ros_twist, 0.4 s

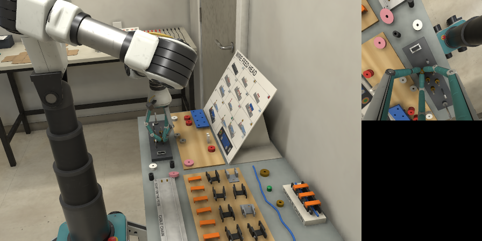R 341 -14 43, 0 -1 -100, -53 84 0, 9, tips 0 -10 199, 10 5 199, -9 5 199. Camera 279 -1098 715, 11 87 -49, 99 -15 -5

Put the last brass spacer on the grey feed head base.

twist: {linear: {x: 0.000, y: -0.001, z: -0.025}, angular: {x: 0.00, y: 0.00, z: 0.00}}
gripper: {position: 0.000}
thumb: {thumb_x: 0.000, thumb_y: 0.000, thumb_z: 0.000}
index: {index_x: 0.000, index_y: 0.000, index_z: 0.000}
middle: {middle_x: 0.000, middle_y: 0.000, middle_z: 0.000}
